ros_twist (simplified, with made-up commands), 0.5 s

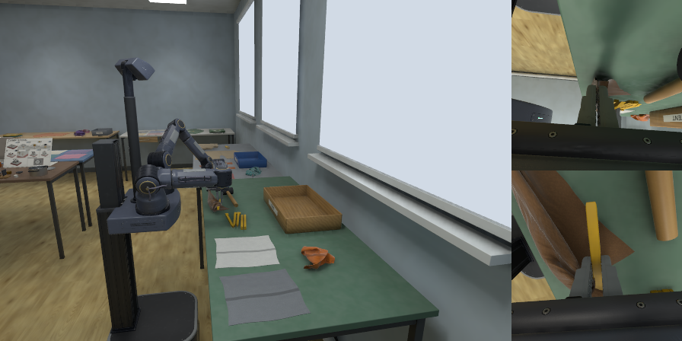R 399 138 50, 0 0 -100, 99 -14 0, 11. L 337 348 60, 1 -75 -66, 100 2 0, 2. Base. Camera 312 -1622 688, 17 95 -25, 99 -17 0

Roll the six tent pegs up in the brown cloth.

right_twist: {linear: {x: 0.002, y: 0.001, z: -0.024}, angular: {x: 0.00, y: -0.01, z: -0.24}}
right_gripper: {position: 0.000}
left_twist: {linear: {x: -0.002, y: -0.018, z: -0.008}, angular: {x: 0.00, y: 0.00, z: 0.00}}
left_gripper: {position: 0.000}
cmd_vel: {linear: {x: 0.000, y: 0.000}, angular: {z: 0.000}}
